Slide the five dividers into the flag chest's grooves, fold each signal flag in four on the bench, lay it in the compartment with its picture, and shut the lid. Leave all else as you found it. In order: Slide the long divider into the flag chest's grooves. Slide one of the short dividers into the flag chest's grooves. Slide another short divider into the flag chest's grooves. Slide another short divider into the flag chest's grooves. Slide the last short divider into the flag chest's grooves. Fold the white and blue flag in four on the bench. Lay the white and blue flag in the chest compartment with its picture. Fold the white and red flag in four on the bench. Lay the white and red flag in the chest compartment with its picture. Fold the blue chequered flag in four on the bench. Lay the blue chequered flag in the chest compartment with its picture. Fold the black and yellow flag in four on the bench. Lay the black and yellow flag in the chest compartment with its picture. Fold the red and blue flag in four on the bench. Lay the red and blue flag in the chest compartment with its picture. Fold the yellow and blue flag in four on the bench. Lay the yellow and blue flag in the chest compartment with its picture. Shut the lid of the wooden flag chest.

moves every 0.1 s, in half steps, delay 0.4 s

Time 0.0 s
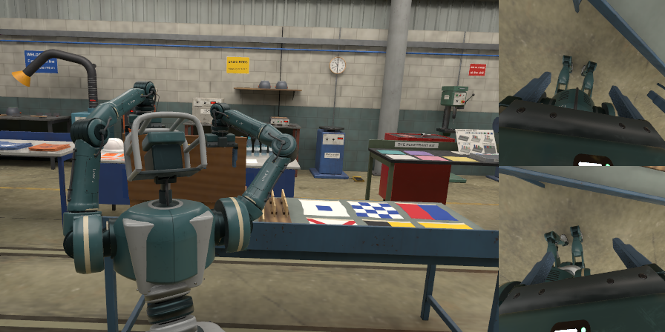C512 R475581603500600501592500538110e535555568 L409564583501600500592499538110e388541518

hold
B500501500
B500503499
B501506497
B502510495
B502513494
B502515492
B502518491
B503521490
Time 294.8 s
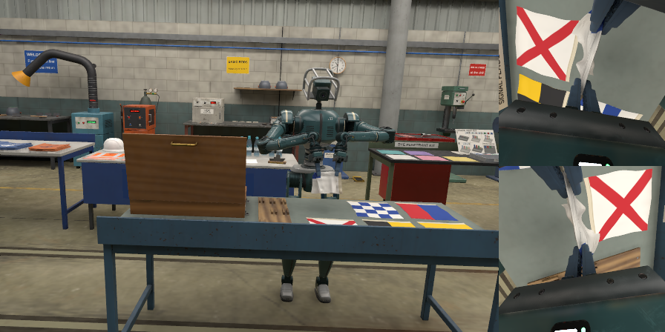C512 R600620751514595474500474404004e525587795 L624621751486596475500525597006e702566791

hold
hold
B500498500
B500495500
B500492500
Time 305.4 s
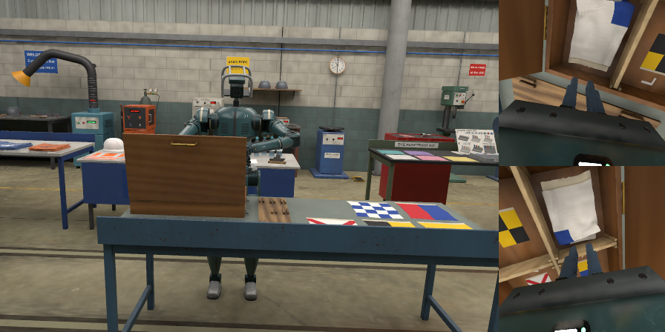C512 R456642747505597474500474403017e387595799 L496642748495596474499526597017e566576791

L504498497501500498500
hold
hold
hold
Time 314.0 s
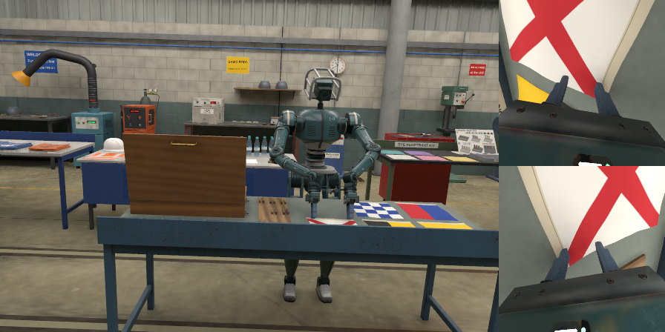C512 R590669717498591458496458409050e544601796 L639670715498591458503542591050e684590791

hold
hold
R500504500 L500502500
R501504507 L501502507
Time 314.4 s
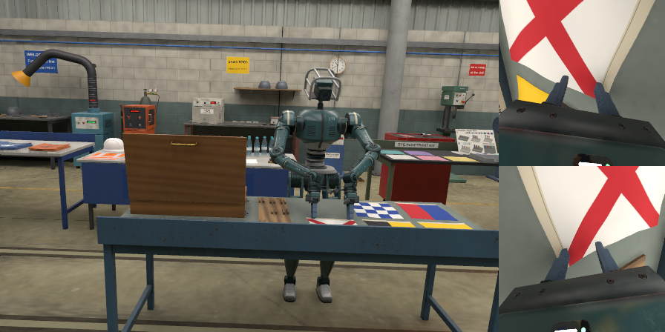C512 R590669717498591458496458409050e545601796 L639670715498591458503542591050e684590791

R500506518 L502504519
R499508530500498500500 L501506530
R499512539 L501508538
R500516551 L500510549500498500500
R501520563 L503514557
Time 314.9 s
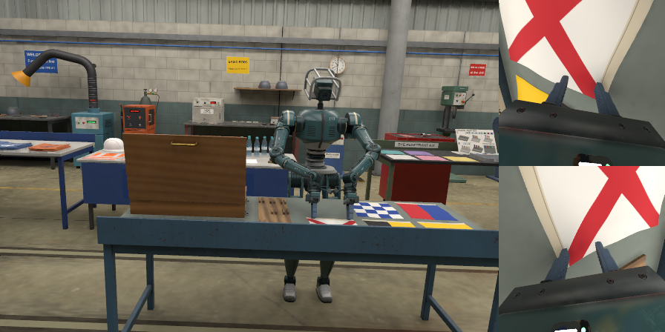C512 R590669718498591458496458409050e544601796 L639670716498591458503542591050e684590791

R501524567502498501500 L505518563
R499530566 L506524565503498499500
R498534568 L505530567
R498536572 L504534569
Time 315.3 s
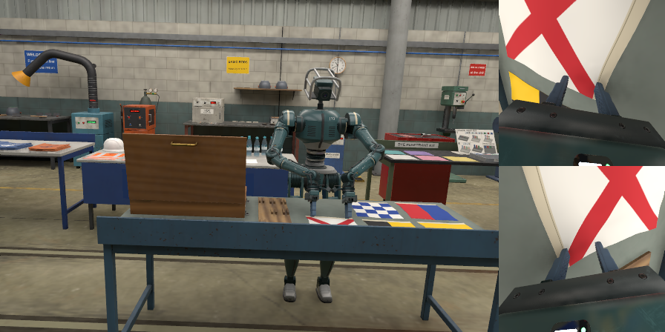C512 R591670726499590457497457410049e538603799 L639671725498590457502543590049e690591793

R497540574 L507536572
R497542574506498501500 L508540575505498498500
R496544576 L508542575
R496546581 L508544580505498498500
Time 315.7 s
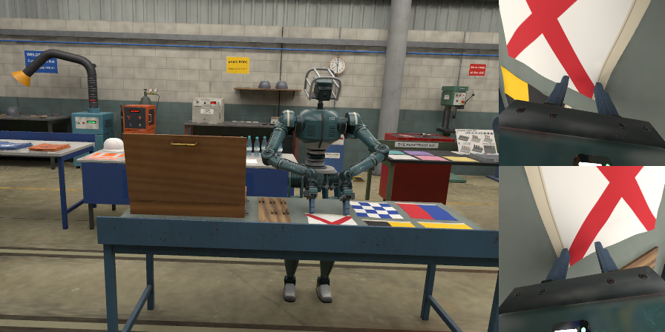C512 R591670738500590456498456410048e532606804 L639671738498590456502544590048e698592796

R496546581505498503500 L510546580
R496548581 L510548580506498496500
R495548573 L511550574
R494548566508500502500 L510548567508498497500
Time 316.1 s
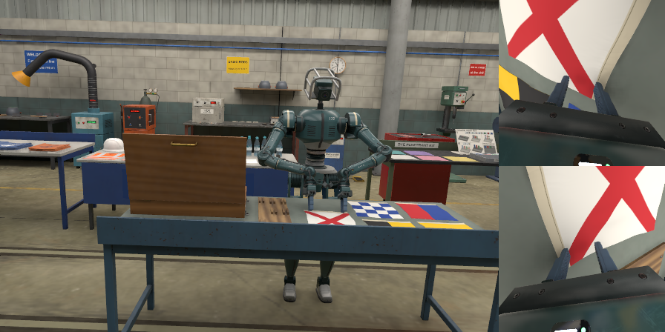C512 R591670753501589455499455411047e525608810 L639671752498589455500545589047e705595801

R493546555 L510548556
R493544546 L510544547
R494540535 L509540536
R494536526 L508536524
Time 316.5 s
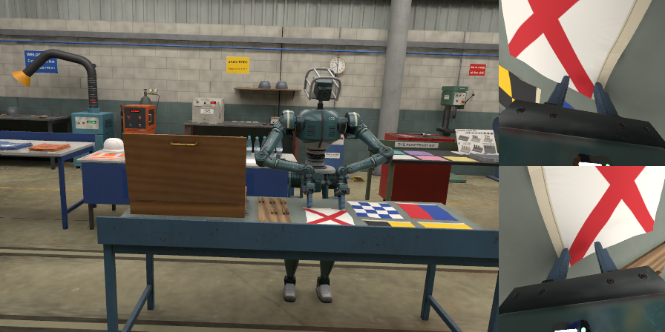C512 R592670765501589455500455411047e521610815 L639671765499589455499545589046e708597804

R493534519
hold
hold
hold
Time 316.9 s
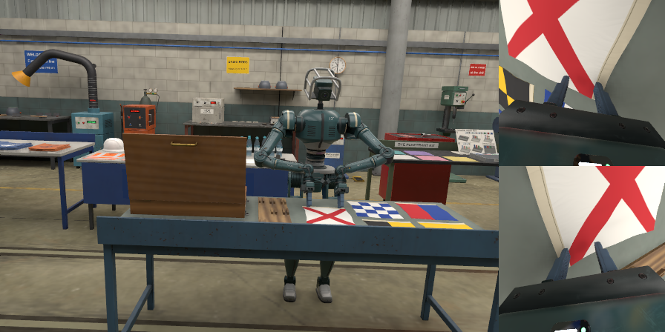C512 R592670769501590456500456410048e520611816 L639671769499590456499544590047e709598805

R492526512 L509526513506500496500
R491516514508500502500 L509516513
R491502509510500503500 L508500506509500495500
R493488496513502502500 L509486495513502495500
R494484471517502502500 L507480468517502497500
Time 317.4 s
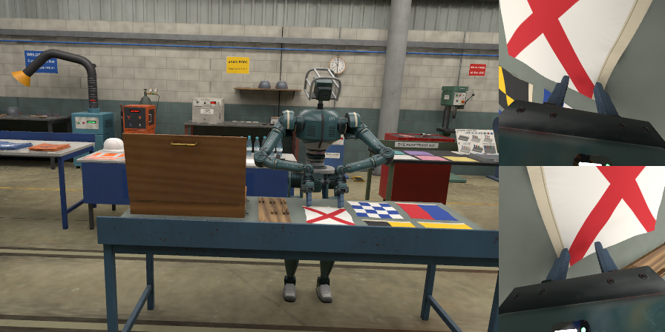C512 R592670770501590456500456410048e520611816 L639671770499590456499544590047e709598805

R499490453524502501500 L503488448523502498500
R499498442527502500500 L499498439528502498500
R500500440527502500500 L497500438527502500500
R499502442525502499500 L499502439525500499500
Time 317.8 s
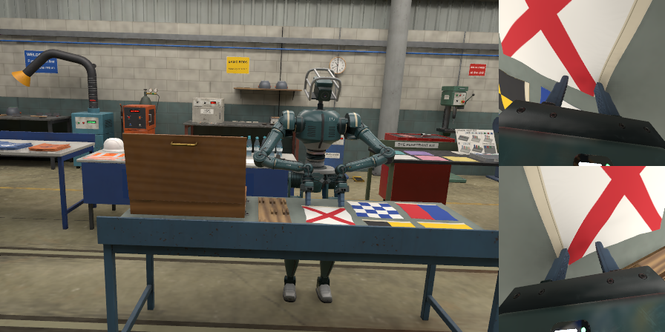C512 R590669771499593462500462407050e520610815 L640670771501593462500538593050e710596805

R501504443525500499500 L502504441525500499500
R500504449523500498500 L501504447522500500500
R500502458519502498500 L500502455518500500500
R501502471513502500500 L500502469512502497500
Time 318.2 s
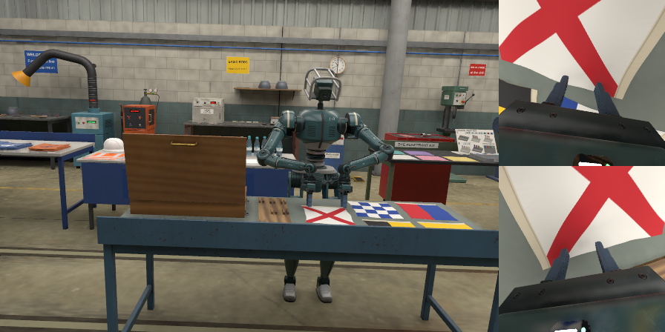C512 R590668759498598481499481402050e526607807 L641668759501598481502519598050e705592799

R502502479509500500500 L500502478510502498500
R501502489 L501502489504500500500
hold
R500502500
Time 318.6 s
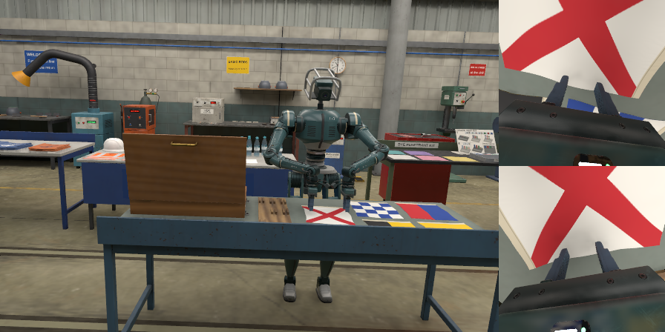C512 R590668748499600498498498400050e536603800 L641669747501600498502502600050e695591794

hold
L500502500
hold
hold
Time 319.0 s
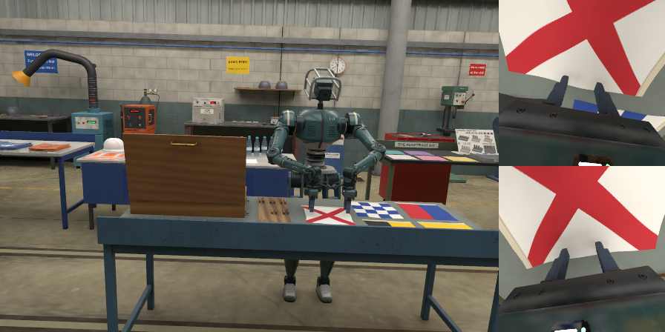C512 R591668745499600502498502400050e540602798 L641669744501600502502498600050e691590793

R501510498 L496510500499498502500
R501518498498498499500 L494518499497498501500
R501522498496496498500 L493522501497498501500
R499520497 L493520501496498503500
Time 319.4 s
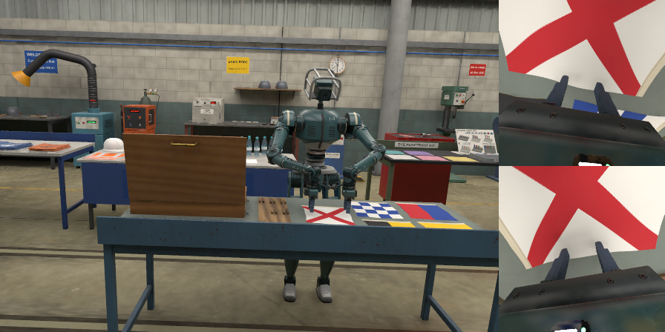C512 R591668745499600502498502400050e540602798 L641669744501600502502498600050e691590793

R499512497 L497514501
hold
R500502500
L500500500
